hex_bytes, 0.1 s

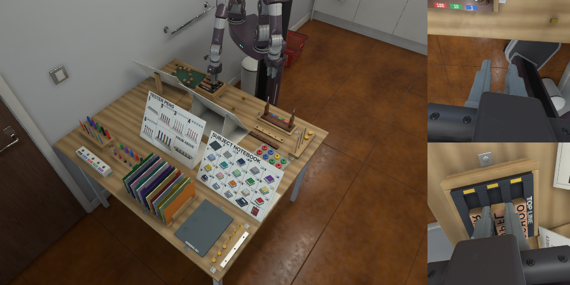R -38 1313 1617, -8 99 -12, -61 -15 -78, 19. L 307 1151 1466, 1 100 0, -70 1 72, 23. Base. Camera 1420, -2 77 64, 100 3 0

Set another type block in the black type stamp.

7FE7FF81E800800800DC3800800800800800800C0E800800800
